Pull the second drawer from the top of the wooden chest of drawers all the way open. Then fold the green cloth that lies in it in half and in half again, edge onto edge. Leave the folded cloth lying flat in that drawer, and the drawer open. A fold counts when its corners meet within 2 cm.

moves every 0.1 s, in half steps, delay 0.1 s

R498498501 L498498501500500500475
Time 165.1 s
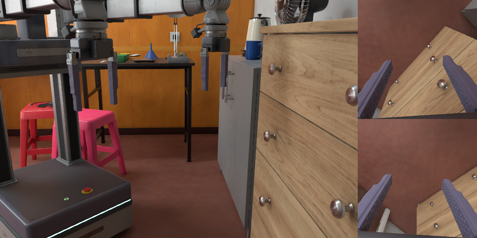C515 R454537422500600500568500573080e437474440 L526537485500600500568500573080e508474502

L508498498498494497500
R497498502 L521498492494486494500
R494498501 L543496483490470487500
R492498502 L569494474487452480500
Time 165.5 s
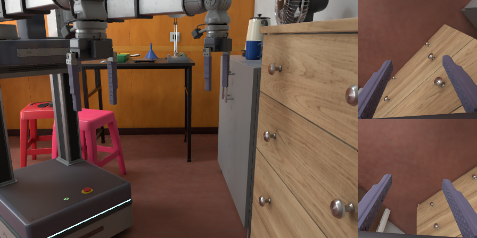C515 R454537422500600500568500573080e437474440 L529537484503600498563500578075e509474502

R490496504 L585488467486440473500
R489496505 L595484463487434468500
R488496503 L589480465490438469500
R489498502 L581480467493442469500
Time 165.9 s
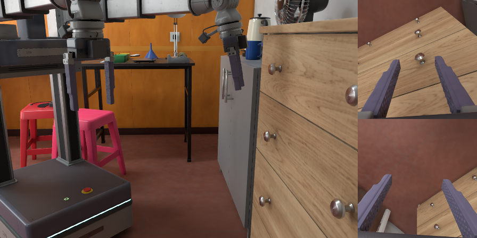C515 R452537423500600500568500573080e435474441 L547535477524597494526499597055e513474499

R492498502 L563482476497456476500
L542484484500470484500
R497496502 L522488494499484491500
hold
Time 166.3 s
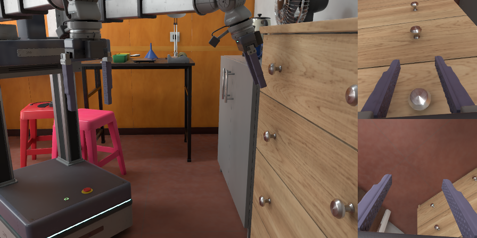C515 R451537423500600500568500573080e434474441 L558532472538592501498500600055e517474489

L501496502
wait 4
L497498502
hold
hold
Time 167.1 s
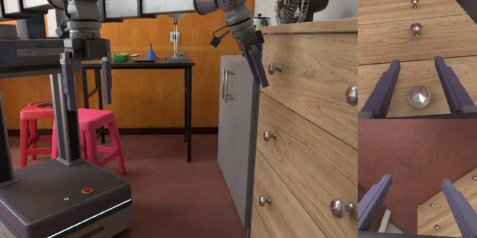C515 R450537423500600500568500573080e433474441 L559532472539592501497500600055e517474489

hold
R498498501
R498506501e498508504 L498504501e499508498
R498518501e498520504 L498516501e499520498
R498532501e499536503 L498532501e500536500
R498544501e499542503 L501544502e504542500
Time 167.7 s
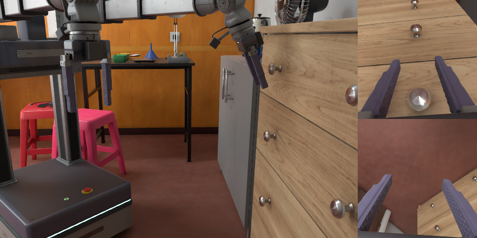C515 R450539423500600500568500573080e433476441 L559534472539592501497500600055e516476489

R498556501e499548503 L501554502e507548500
R498558501e499548503 L500556500e509548499
R500558500e499546503 L498556501e504546500
R500556500e499546503 L498554501e502546499
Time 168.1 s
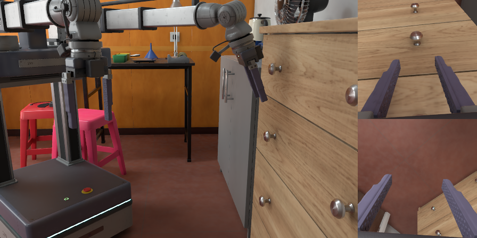C515 R450547423500600500568500573080e433485441 L559542472538592501497500600055e517485489

R501558502e499546503 L498554501e500546500
R499556503e499546503 L498552501e499546498
R498556501e499548503 L498552501e500548500
R498558501e498546501 L498554501e502546499
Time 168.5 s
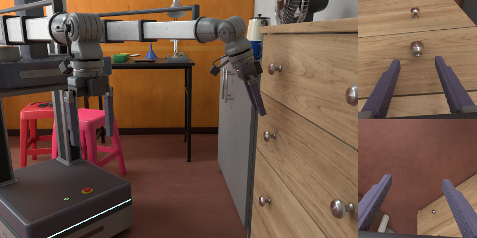C515 R450558423500600500568500573080e433495441 L559554472538593501497500600055e517495489

R498556501e498546501 L500552500e502546499
R498558501e499546503 L500554500e502546499
R500556500e499546503 L498552501e500546500
R500548500e499548503 L498544501e495548499
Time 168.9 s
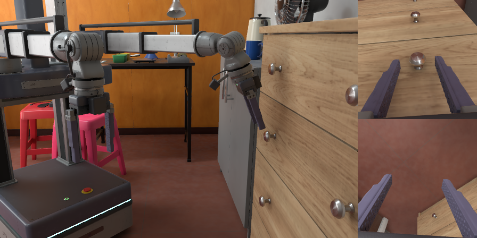C515 R450568423500600500568500573080e433505441 L559563472538593501497500600055e518505489

R500532500e499536503 L498530501e493536500
R498514501
hold
hold
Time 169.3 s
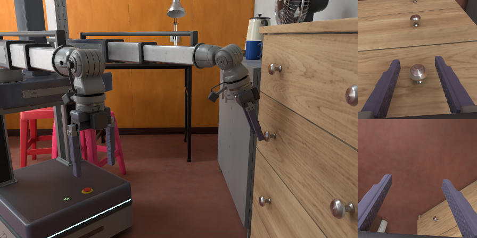C515 R450575423500600500568500573080e433513441 L559571472539592501497500600055e517513489

hold
hold
L503496501
L508496502
L511496503
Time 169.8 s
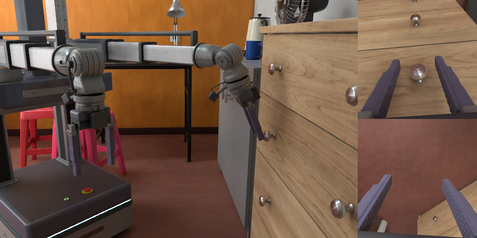C515 R450575423500600500568500573080e433512441 L559570472539592501497500600055e517512489

L510496501
L512496500
L513496502
L513496502
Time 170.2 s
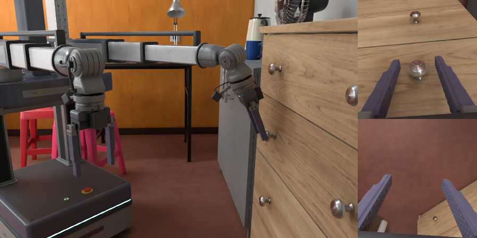C515 R450575423500600500568500573080e433512441 L561570472539592501497500600055e519512488

L510496501
L510496501
L511496503
L513496502
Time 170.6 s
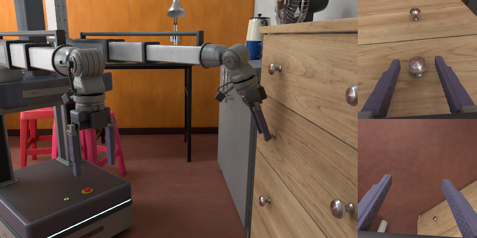C515 R450575423500600500568500573080e433512441 L564570472539592501497500600055e521512488

L512496500
L512496500
L510496501
L510496501
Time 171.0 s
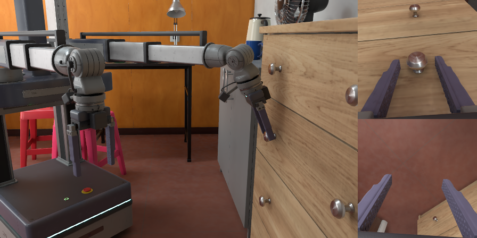C515 R450575423500600500568500573080e433512441 L566570472539592501497500600055e524512488

L510496501
L512496500
L512496500500498500500
L512496500
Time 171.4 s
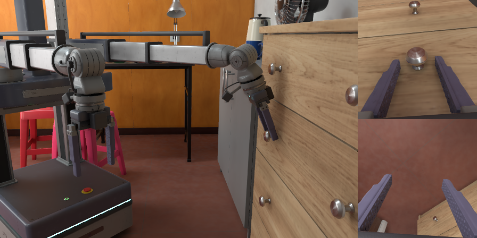C515 R450575423500600500568500573080e433512441 L569570472539592501497500600055e526512488

L498496501500500500500
hold
hold
hold
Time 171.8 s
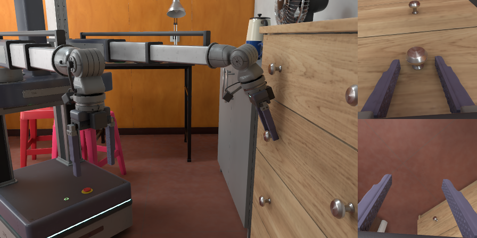C515 R450575423500600500568500573080e433512441 L569570472539592501496500600055e526512488

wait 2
L500496500500500500460
L499496503500500500460
L499496503500500500460
L499496503500500500460
L500496500500500500460
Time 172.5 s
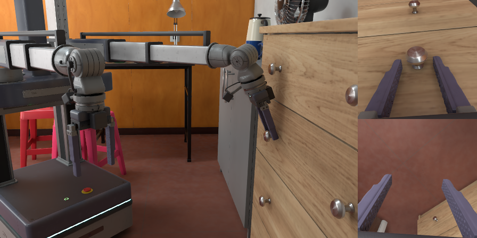C515 R450575423500600500568500573080e433512441 L569570472539592501496500600049e526512488

L500496500500500500464
hold
hold
L493496500
L486496499
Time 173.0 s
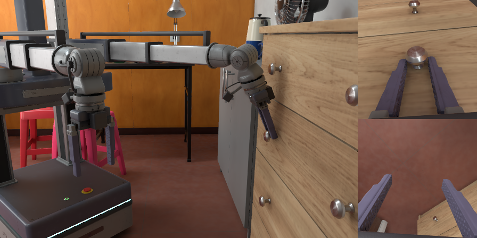C515 R450575423500600500568500573080e433512441 L569570472539592501497500600032e526512488

L468496498
L448496499
L419498498
L395498496
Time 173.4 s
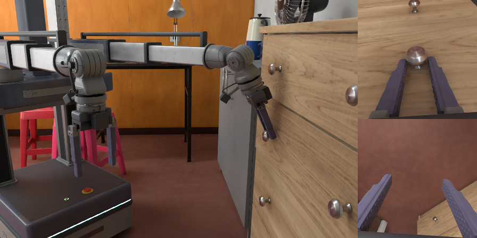C515 R451576423500600501568500573080e433512441 L567570472542591501496500600032e523512488

R497494502 L382498495
R496494500 L378498492
R498494501 L379498494
L379498494
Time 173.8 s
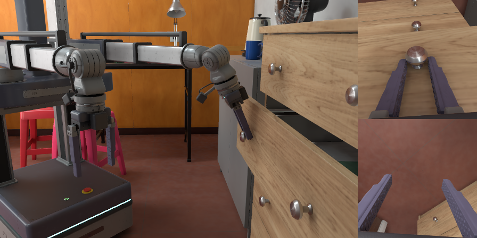C515 R450576423500600500568500573080e433512441 L549570471542591502496500600032e508512489

L379498494
L376498493
L378498492
L378498492
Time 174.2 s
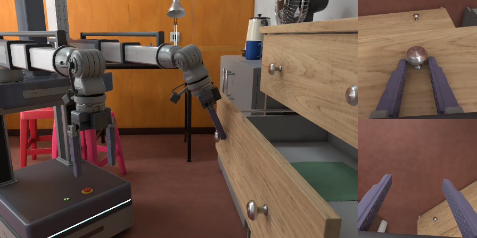C515 R450576423500600500568500573080e433512441 L532570471541591502496500600032e490512489

L378498492
L378498492
L380498491
L385498493
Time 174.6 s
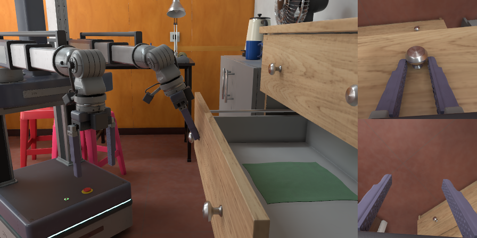C515 R450576423500600500568500573080e433512441 L510570470541591502496499600032e473512490

L397498493
L411498493
L433498494
L447500495
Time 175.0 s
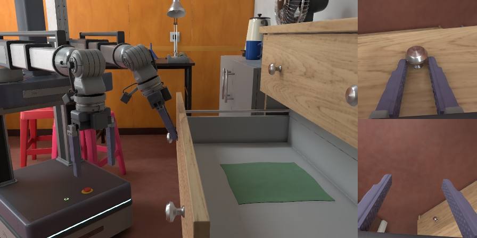C515 R450575423500600500568500573080e433512441 L496570469541591502496499600032e459512490

hold
L472500496
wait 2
L472500496
L469500495
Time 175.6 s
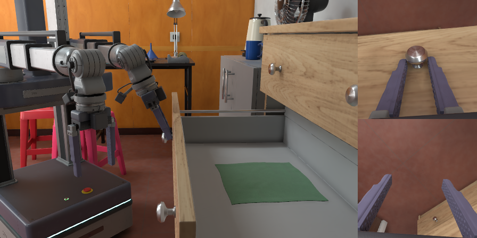C515 R450575423500600500568500573080e433512441 L493570469541591502496500600032e455512490

L465500496
L462500495
L462500495
L462500495
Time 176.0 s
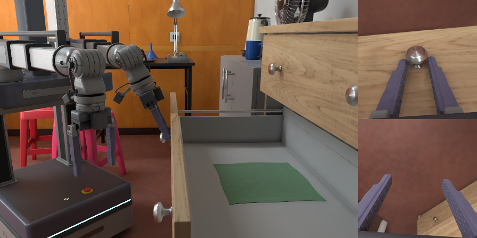C515 R450575423500600500568500573080e433512441 L492570469541591502496500600032e454512490

L462500495
L462500495
L462500495
L465500496
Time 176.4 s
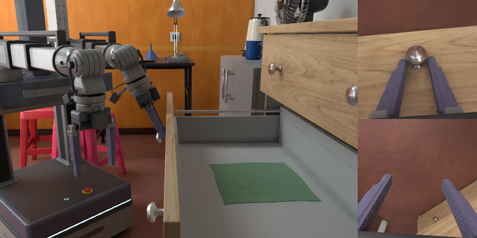C515 R450575423500600500568500573080e433512441 L489570469541591502496500600032e452512490

L465500496
L464500494
L462500495
L462500495
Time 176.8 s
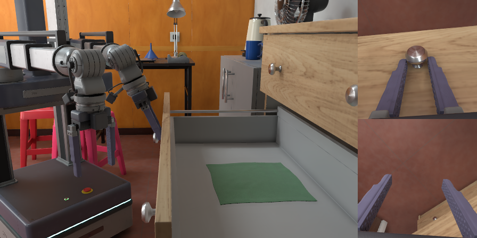C515 R450575423500600500568500573080e433512441 L487570469541591502496500600032e450512490

L462500495
L462500495
L462500495
L464500494
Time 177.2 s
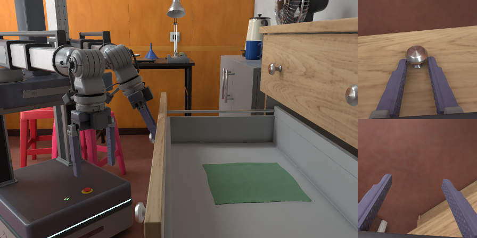C515 R450575423500600500568500573080e433512441 L484570469541591502496500600032e447512490

L462500495
L457500496
L498496501500500500500
L498496501
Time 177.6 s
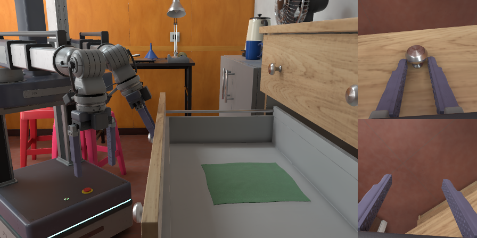C515 R451576423500600500568500573080e433512441 L483569469543590502496500600032e446512491

hold
hold
R501496502 L495498499
hold
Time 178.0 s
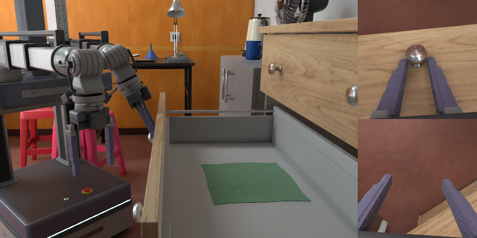C515 R450575423500600500568500573080e433512441 L483569469543590502496499600031e446512490

L498496501500500500500
hold
L499496503
R501496502
hold
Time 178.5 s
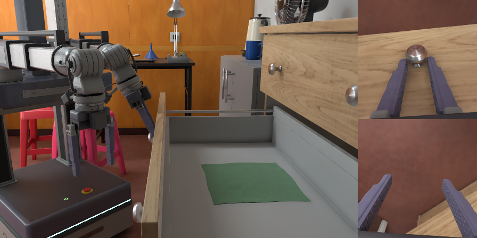C515 R450575423500600501568500573080e433512441 L483569469543590503497499600031e446512490

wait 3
L500498500500500500524
hold
hold
L501498502
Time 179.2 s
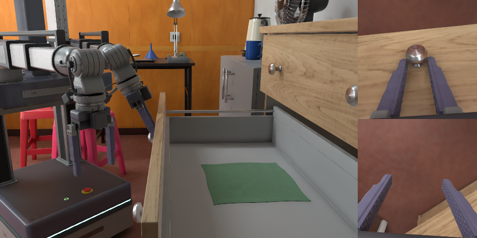C515 R450575423500600500568500573080e433512441 L483569469542591503497499600032e447512490

L500498500
L500498500
hold
hold
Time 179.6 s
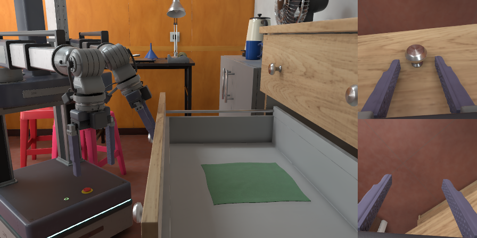C515 R450575423500600500568500573080e433512441 L483569469543590503497499600055e447512490

hold
L496498500
L490498499498498501500
L486498499
L488498500
hold
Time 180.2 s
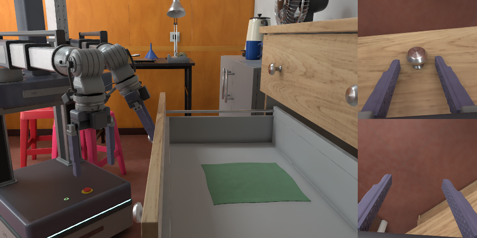C515 R450575423500600500568500573080e433512441 L482569469542591502496499600055e445512490

L497498502
L498498501
hold
hold
hold
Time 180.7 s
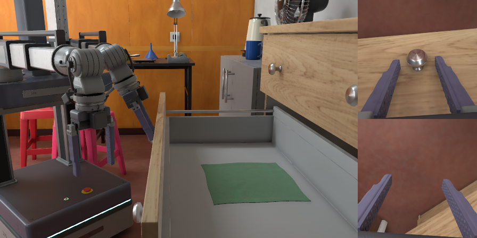C515 R450575423500600500568500573080e433512441 L481569469542591502496499600055e445512490

hold
R500492500e500494500 L500490500e498494501
R500480500e500482500 L498480501e498482501
R500464500e500466500 L498464501e498466501
R499450503e500458500 L499452503e498458501
R499440503e500452500 L501440502e494452501
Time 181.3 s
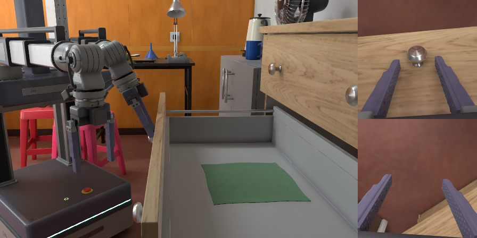C515 R450572423500600500568500573080e433509441 L481566469542591502496499600055e445509490

R499436503e500452500 L500436500e493452500
R500436500e500452500 L500438500e493452500
R500436500e500452500 L500438500e496452500
R500438500e500452500 L501442502e498452501
